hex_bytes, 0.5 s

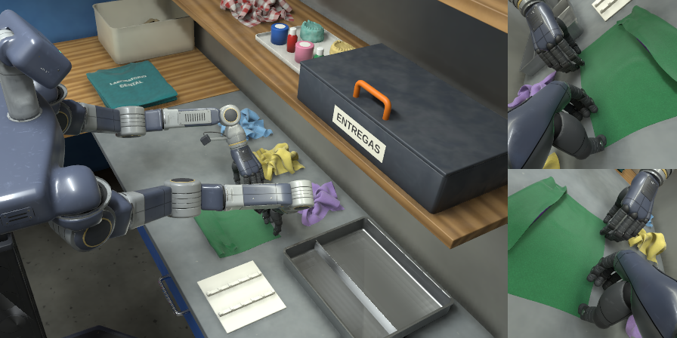R 98 1109 1150, 0 100 0, -38 0 92, 38, tips 15 20 124, 21 73 125, 4 73 125, -13 74 121, -28 76 109. L 9 1109 1315, -1 100 0, -56 0 83, 38, tips 15 -20 124, 21 -73 126, 4 -74 125, -12 -74 122, -28 -76 109. Base. Camera 1126, 2 62 79, 100 -4 0

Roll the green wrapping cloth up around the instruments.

7FA80483D8008008009AF8008008008008008008008008008008008008008008008078018328008008009C6800800800800800800800800800800800800800800800800800800
